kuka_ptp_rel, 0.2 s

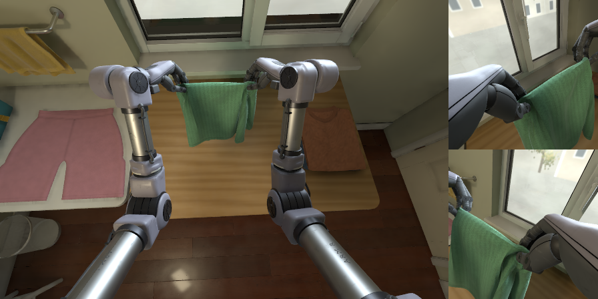R joints 35 -9 98 22 -90 2, 629 -98 410, 4 44 -90, 95 27 17, 1, tips 16 44 122, 22 60 126, 5 60 126, -12 58 120, -29 53 109. L joints 35 -6 98 26 -90 1, 628 114 409, 3 -44 -90, -94 29 -18, 1, tips 16 -43 123, 22 -60 126, 5 -60 126, -12 -57 120, -29 -52 109. Torso joints 674. Base. Camera 216 -2 921, 36 -1 -93, -4 -100 0

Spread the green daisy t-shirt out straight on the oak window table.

R: GRIP(0.0)
L: GRIP(0.0)
